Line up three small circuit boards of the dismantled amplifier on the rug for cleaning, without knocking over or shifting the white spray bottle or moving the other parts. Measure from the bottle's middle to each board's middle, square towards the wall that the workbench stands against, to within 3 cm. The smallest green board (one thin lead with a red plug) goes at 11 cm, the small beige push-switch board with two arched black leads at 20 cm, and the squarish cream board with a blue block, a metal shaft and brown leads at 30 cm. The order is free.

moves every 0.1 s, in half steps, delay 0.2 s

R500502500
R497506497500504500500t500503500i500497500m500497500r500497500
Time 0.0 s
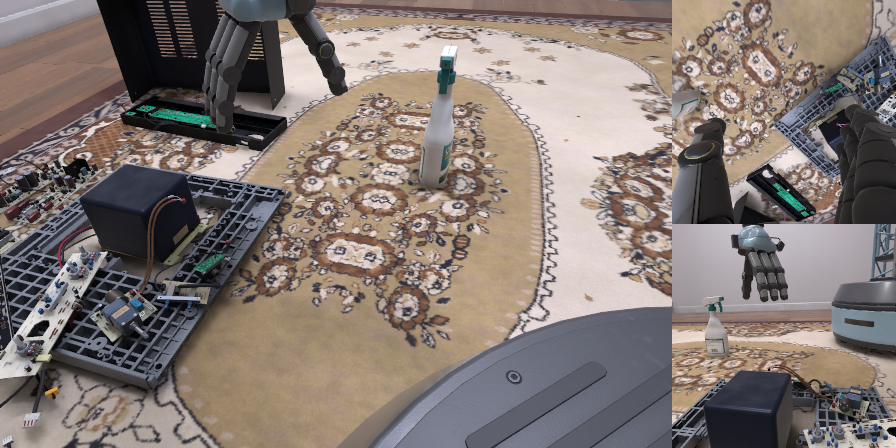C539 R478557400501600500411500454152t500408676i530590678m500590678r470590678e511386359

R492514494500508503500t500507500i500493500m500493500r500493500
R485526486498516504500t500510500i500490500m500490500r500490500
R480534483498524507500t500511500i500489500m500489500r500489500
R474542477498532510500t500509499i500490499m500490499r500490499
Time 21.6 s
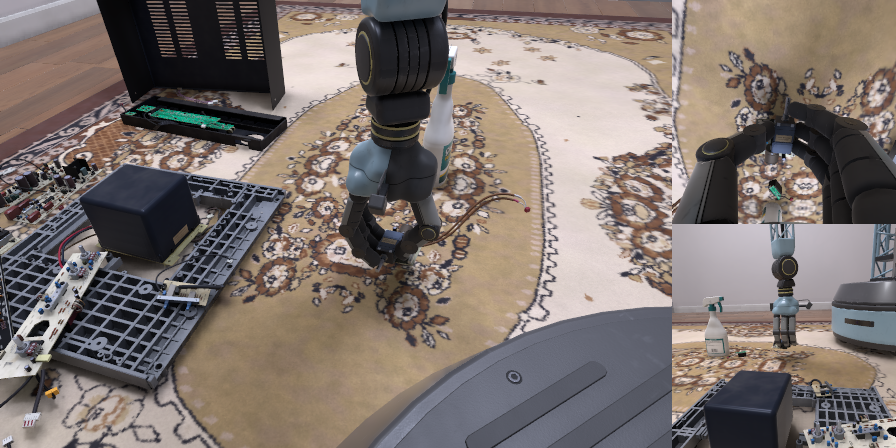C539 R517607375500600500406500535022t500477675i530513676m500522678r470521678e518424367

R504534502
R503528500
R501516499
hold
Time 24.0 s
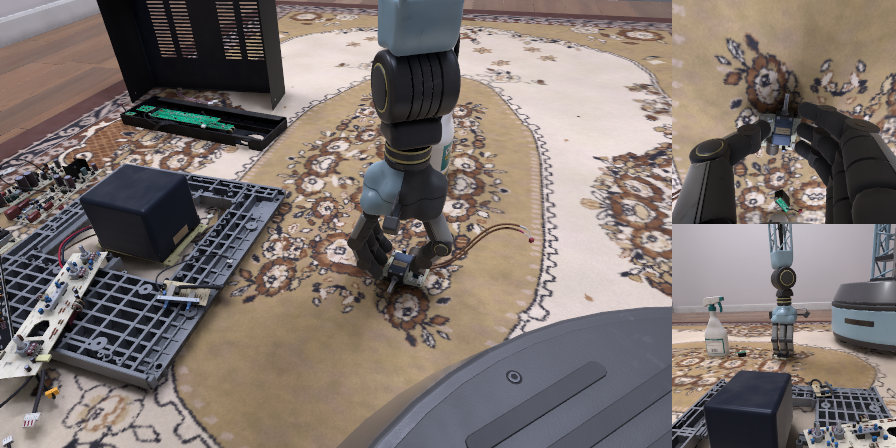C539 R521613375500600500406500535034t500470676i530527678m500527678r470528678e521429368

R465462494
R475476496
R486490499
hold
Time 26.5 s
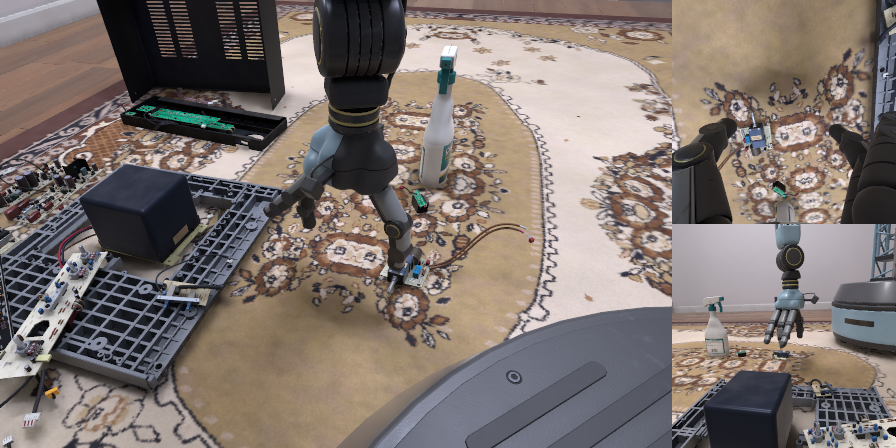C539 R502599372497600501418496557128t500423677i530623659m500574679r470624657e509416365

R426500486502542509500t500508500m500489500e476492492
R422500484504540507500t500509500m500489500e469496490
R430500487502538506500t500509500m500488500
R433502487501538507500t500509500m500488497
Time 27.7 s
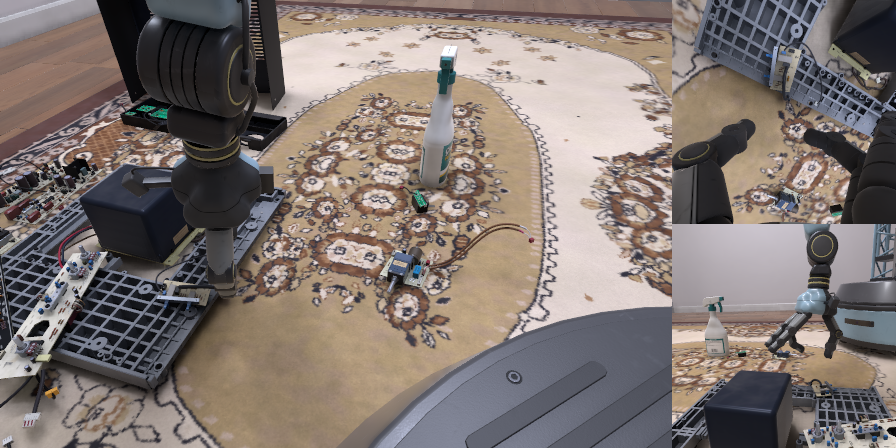C539 R457600364489598514493485599061t500450675i530623659m500535662r470624657e491420359

R444520491501522504500t500508493m500498499
R454522490500512503500t500501503i500499500m500493497r500496503e475516487
R468520494t500496503i500502498m500499500r500501500e482514492
R483512496t500499498m500501501r500501499
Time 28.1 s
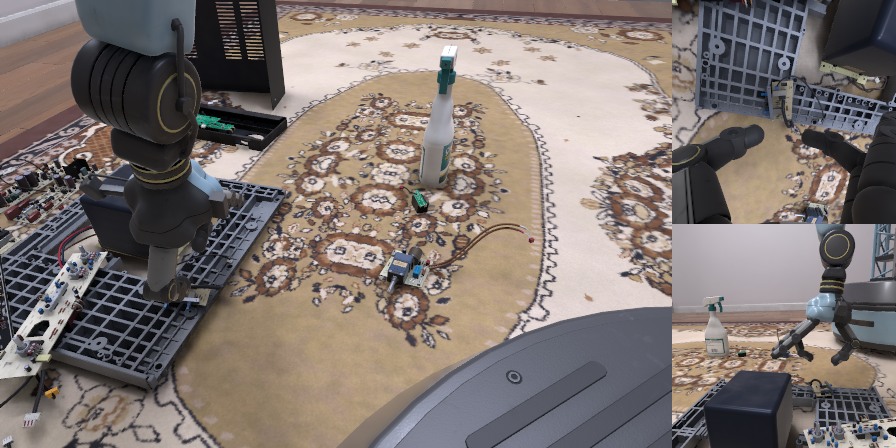C539 R444603362489598517516485597044t500464659i530623659m500532660r470624657e484425355

Rt500503495
Rt500502498i500503497m500498499r500500501
Rt500504500i500499501m500492497r500494505
R500504500t500501499i500503497m500501500r500501500
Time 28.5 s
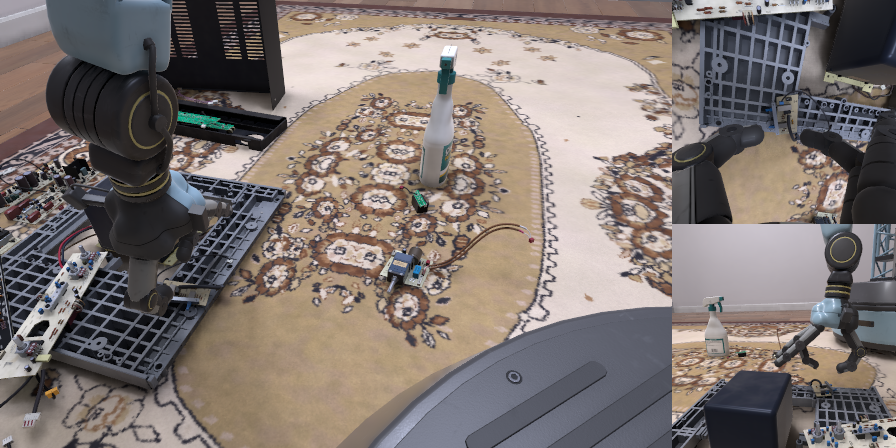C539 R440605361489598518518484597043t500464659i530622660m500530660r470624657e480428353

R500516503t500501499i500505496
R498528504
R497538505497498500500
R494540505i500501499
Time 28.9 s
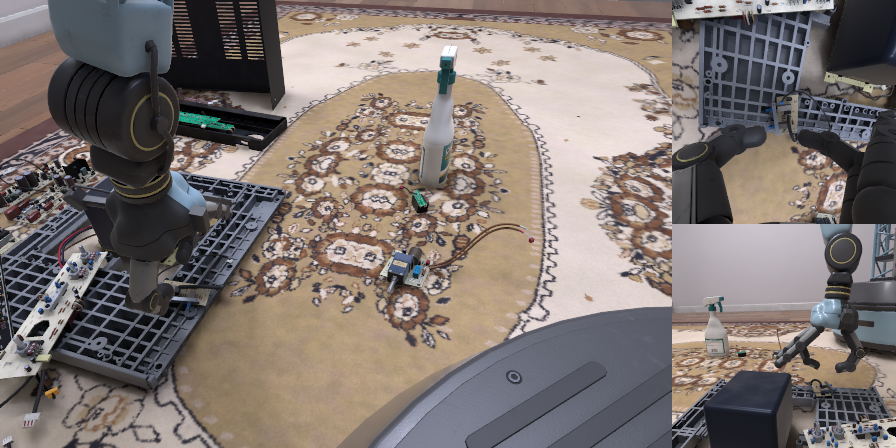C539 R440606361489598518518484597039t500466658i530622660m500529659r470623658e481429353

R496538504
R497532503
R500528503
R500526500
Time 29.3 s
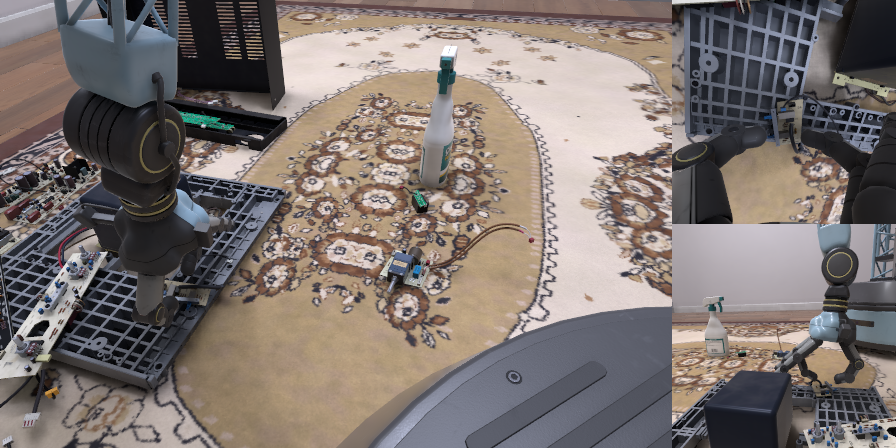C539 R439614362489598516517486598041t500466658i530625657m500531660r470625657e478436351

hold
R500508500
Rt500502500m500498500
Rt500506500m500495500
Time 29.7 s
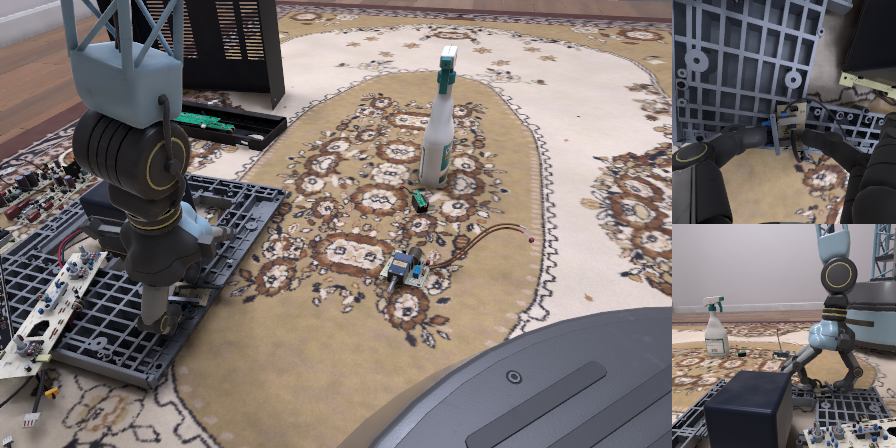C539 R439618362489598516517486598041t500467657i530625657m500531660r470625657e477440351

Rt500509500m500492500
Rt500511501m500489500
Rt500509501m500490500
Rt500507500m500495500
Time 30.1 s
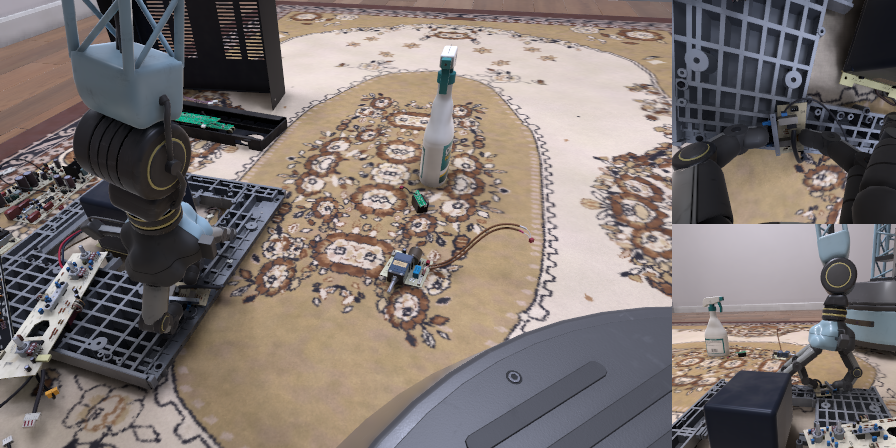C539 R439619362489598516517486598036t500469657i530625657m500528660r470625657e478441351

Rt500496500m500498499
Rt500498498i500497503m500494497r500497503
Rt500500498i500493506m500492497r500493506
Ri500493506
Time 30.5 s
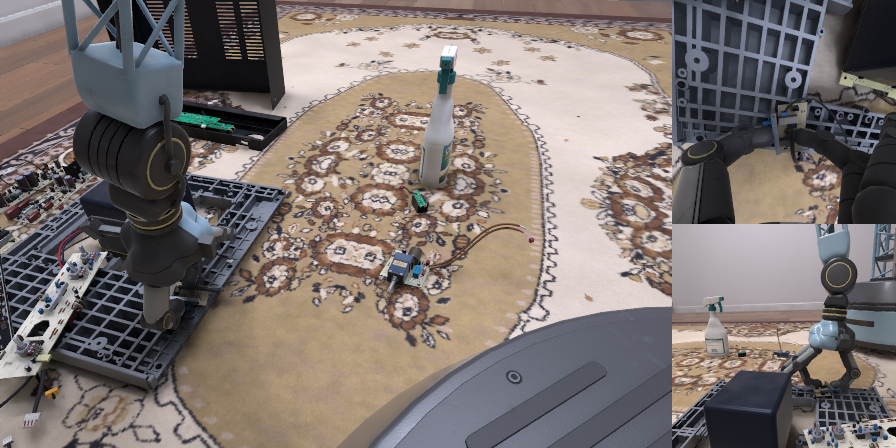C539 R439618362489598516517486598022t500477659i530625657m500522661r470625657e478440351

Ri500492506r500492506
Ri500492506r500492506
Ri500492506r500492506
Ri500492505r500492505
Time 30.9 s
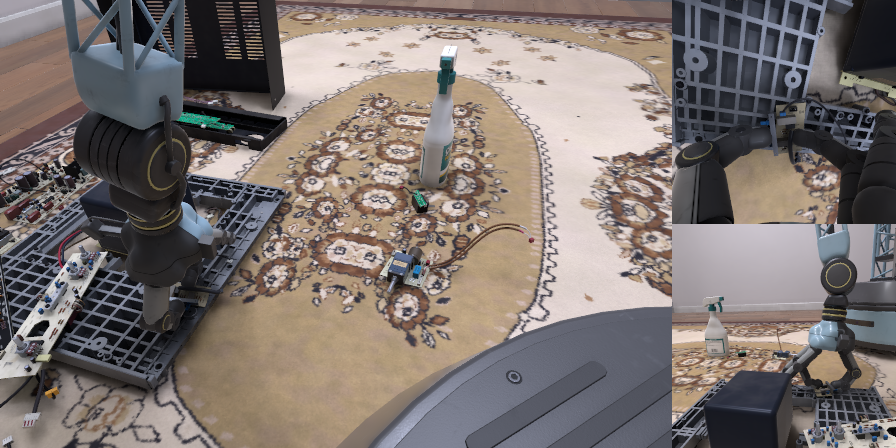C539 R439619362489598516517486597022t500474657i530618663m500520660r470618663e478441351

Ri500493504m500494498r500493505
Ri500495503r500494504
Rt500503499i500494503r500494503
Ri500494503r500498501
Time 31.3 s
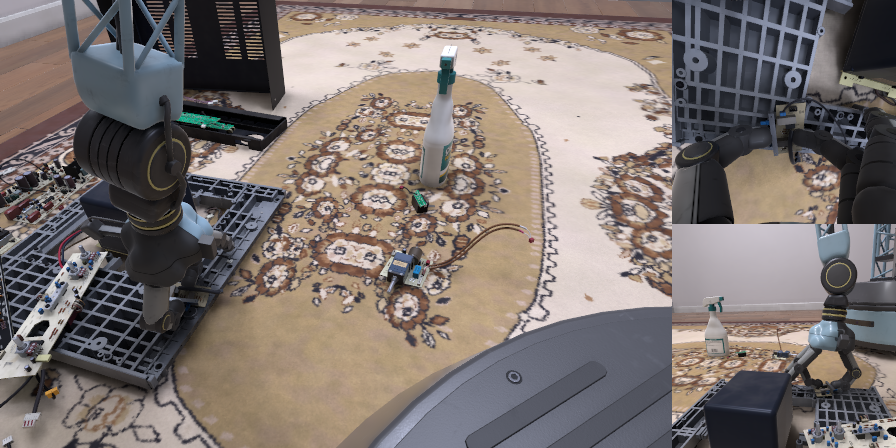C539 R439619362489598516517486597022t500474657i530608670m500520660r470608669e478441351

Rr500499500
Rr500497501
Rr500497501
Ri500499501r500497501
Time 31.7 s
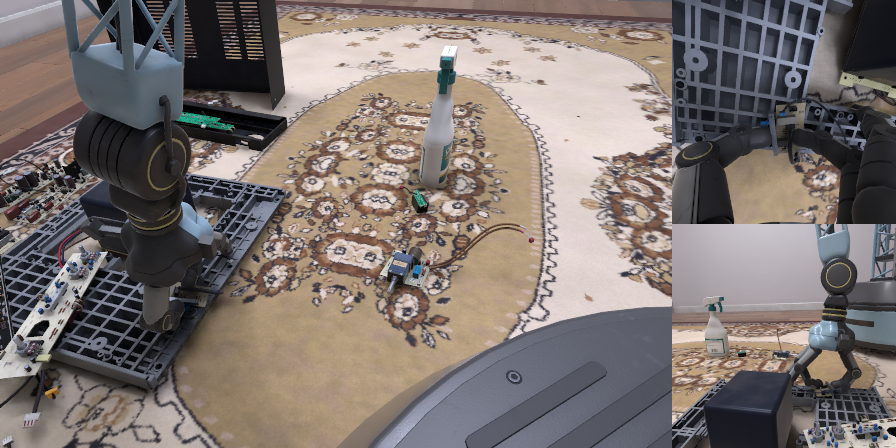C539 R439619362489598516517486597022t500474657i530601673m500519660r470604672e478441351

hold
hold
hold
hold
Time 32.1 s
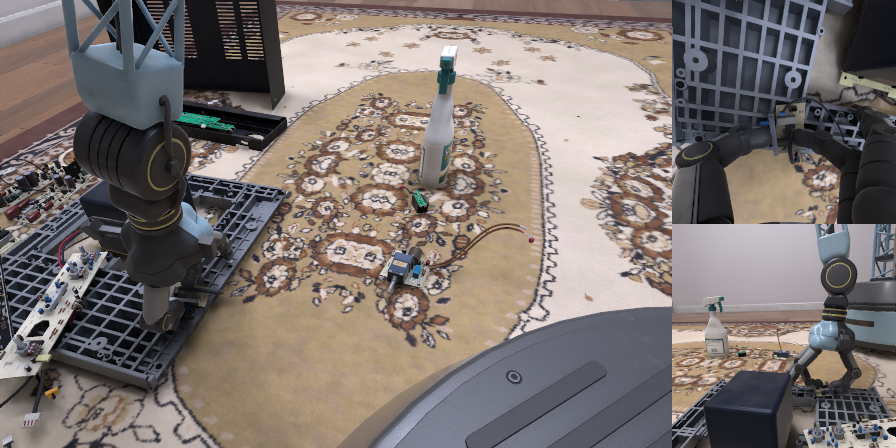C539 R439619362489598516517486597022t500474657i530601674m500519660r470600673e478441351

hold
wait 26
R500488500
R500472500
R499452501
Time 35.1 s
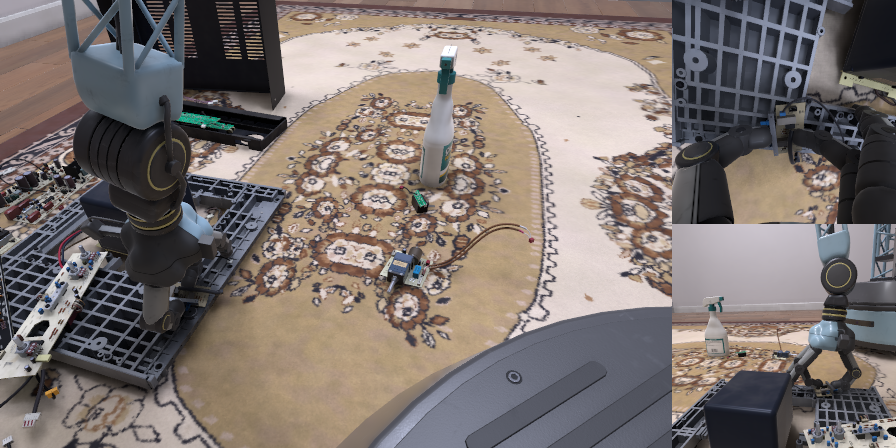C539 R439619362489598516517486597022t500474657i530600674m500519660r470600673e478441351

R500446500t500503499
R500450500
R500464500
R500482500e495470497
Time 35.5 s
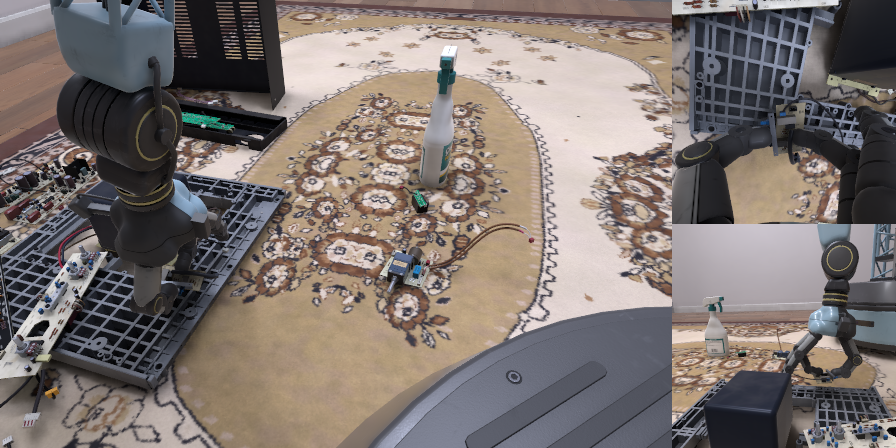C539 R439608362489598517517485597022t500474657i530600674m500519660r470600673e478432352

Re500486500
hold
hold
hold
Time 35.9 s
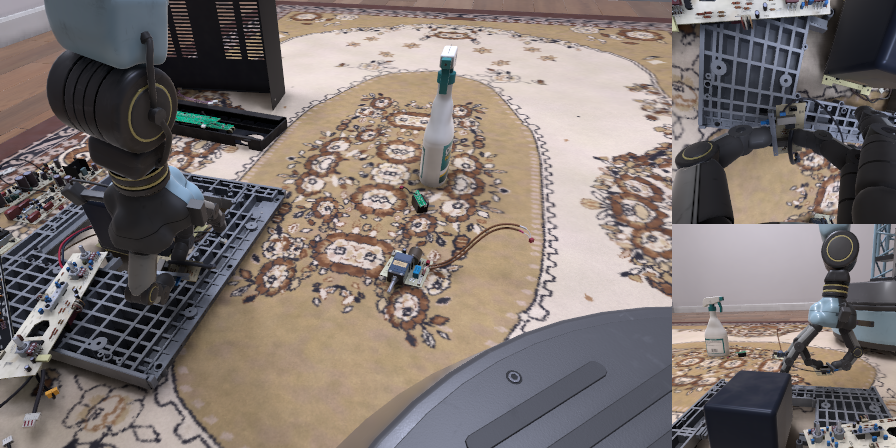C539 R439605362489598516517486597022t500474657i530600674m500519660r470600673e478427352

hold
hold
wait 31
Re488486492
Re470484481
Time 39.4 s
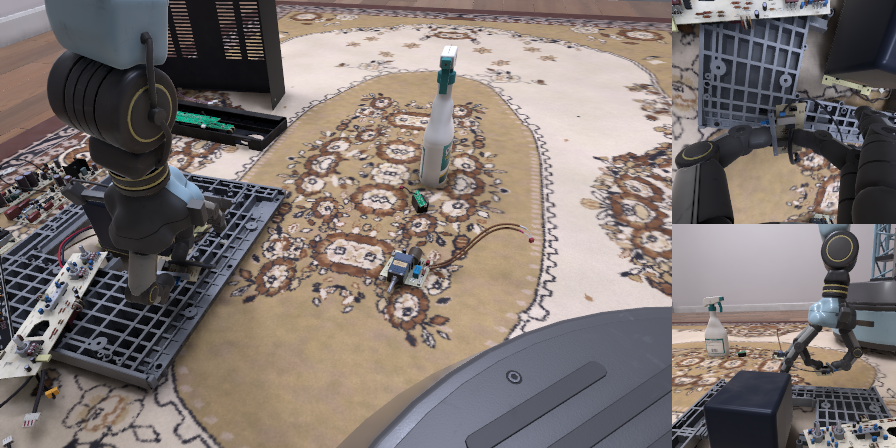C539 R439605362489598516517486597022t500474657i530600674m500519660r470600673e478427352

hold
Re467482478
hold
R501502501500502500500e473488481
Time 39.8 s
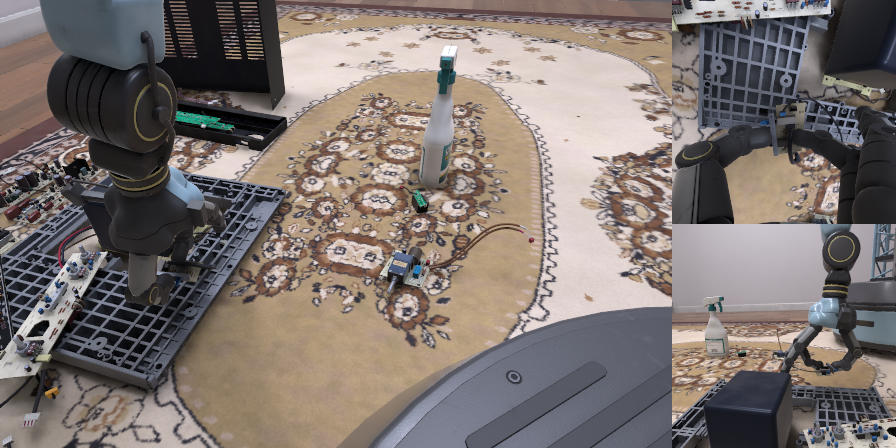C539 R439605362489598516517486597022t500474657i530600674m500519660r470600673e475426350

R517504507499508499500e492488494
R526500511499514499500e507490505
R547500523499524499500e526488517
R561502526496530498500e531488520
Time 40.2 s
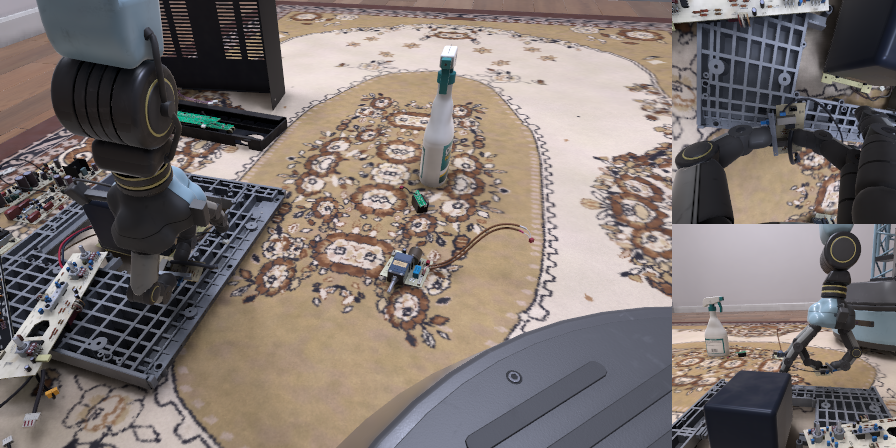C539 R440605363489598516519486597022t500474657i530600674m500519660r470600673e470425347

R570502531496534498500e536488522
R570502531496536498500
R570502531496538498500
R572500533497538497500
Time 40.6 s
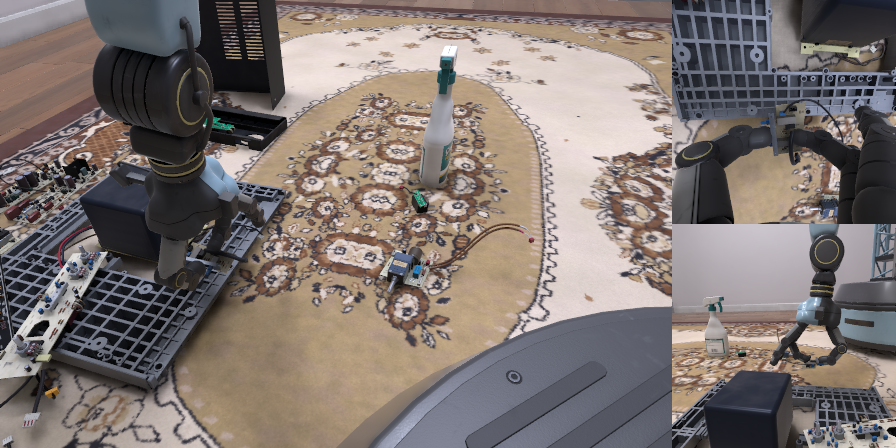C539 R451605368494599516538488592022t500474657i530600674m500519660r470600673e477424351

R580502536497538497500
R583502539496538498500
R587502541496538498500
R581502537497538497500
